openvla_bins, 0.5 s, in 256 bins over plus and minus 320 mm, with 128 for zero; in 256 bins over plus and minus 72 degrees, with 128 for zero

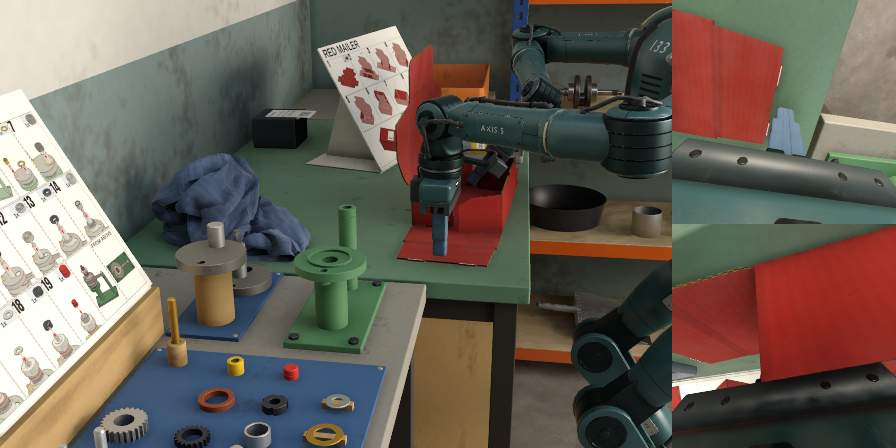R 281 -94 1678, -54 71 44, -29 33 -90, 2. L 164 37 1305, 3 94 35, -28 34 -90, 0. Base. Camera 523, -3 -94 -34

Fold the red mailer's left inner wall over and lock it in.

128 127 127 128 128 128 1 129 137 133 128 127 128 0 128 128 128
